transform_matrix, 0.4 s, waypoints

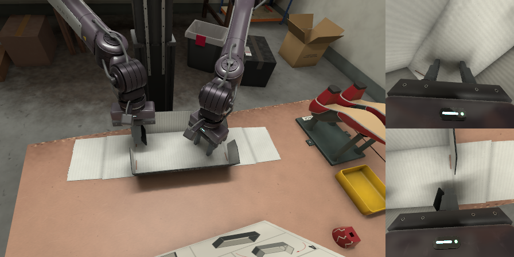R 298 -123 39, 16 -2 -99, -12 -99 0, 0. L 352 74 14, 0 0 -100, -89 -47 0, 45. Base. Camera 685 -122 559, -58 26 -77, 29 95 11
right matrix: 0.980 -0.121 0.161 0.298 -0.120 -0.993 -0.020 -0.123 0.162 0.001 -0.987 0.039; gripper: 0.000
left matrix: 0.465 -0.885 -0.001 0.352 -0.885 -0.465 0.002 0.074 -0.002 0.000 -1.000 0.014; gripper: 0.045
base: 0.000 0.000 0.000

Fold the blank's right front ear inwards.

right matrix: 0.992 -0.120 0.038 0.282 -0.120 -0.993 -0.005 -0.085 0.038 0.001 -0.999 0.034
left matrix: 0.467 -0.884 -0.003 0.352 -0.884 -0.467 0.001 0.075 -0.002 0.002 -1.000 0.005
